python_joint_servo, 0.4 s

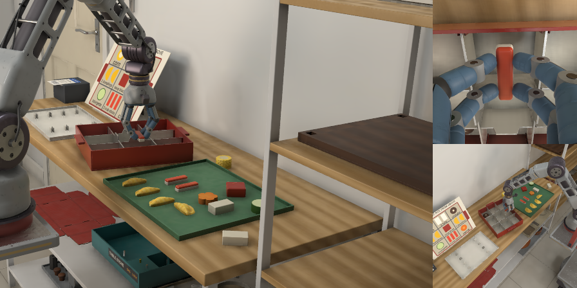R joints -27 32 100 0 48 -139, 806 260 90, 0 0 -100, -97 24 0, 14, tips 18 -15 146, 18 16 146, -18 15 146, -18 -15 146. Torso joints 345. Base. Camera -50 -1326 657, 55 77 -31, 82 -57 4
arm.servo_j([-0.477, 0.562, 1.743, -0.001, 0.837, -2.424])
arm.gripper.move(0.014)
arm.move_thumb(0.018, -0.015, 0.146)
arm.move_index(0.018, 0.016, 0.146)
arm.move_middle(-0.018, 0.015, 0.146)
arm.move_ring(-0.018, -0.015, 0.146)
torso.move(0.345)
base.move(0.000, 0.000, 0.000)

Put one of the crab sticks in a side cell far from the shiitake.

arm.servo_j([-0.471, 0.616, 1.763, 0.012, 0.763, -2.452])
arm.gripper.move(0.000)
arm.move_thumb(0.018, -0.013, 0.145)
arm.move_index(0.018, 0.012, 0.145)
arm.move_middle(-0.018, 0.012, 0.145)
arm.move_ring(-0.018, -0.012, 0.145)
